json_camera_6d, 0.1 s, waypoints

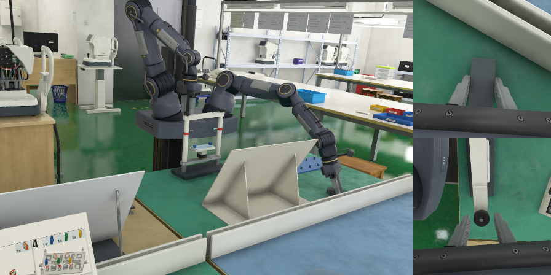R -82 -116 1688, -7 96 26, 69 24 -69, 40. L 558 222 1658, 29 96 5, -49 20 -85, 40. Base. Camera 1389, 7 -96 -26
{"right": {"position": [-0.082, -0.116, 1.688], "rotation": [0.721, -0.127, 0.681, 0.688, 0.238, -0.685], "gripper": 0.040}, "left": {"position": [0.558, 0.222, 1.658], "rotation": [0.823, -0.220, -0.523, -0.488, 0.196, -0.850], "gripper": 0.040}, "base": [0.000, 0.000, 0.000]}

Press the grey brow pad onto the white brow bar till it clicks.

{"right": {"position": [-0.091, -0.126, 1.675], "rotation": [0.716, -0.131, 0.685, 0.694, 0.238, -0.680], "gripper": 0.040}, "left": {"position": [0.550, 0.191, 1.649], "rotation": [0.828, -0.215, -0.518, -0.484, 0.194, -0.853], "gripper": 0.000}, "base": [0.000, 0.000, 0.000]}
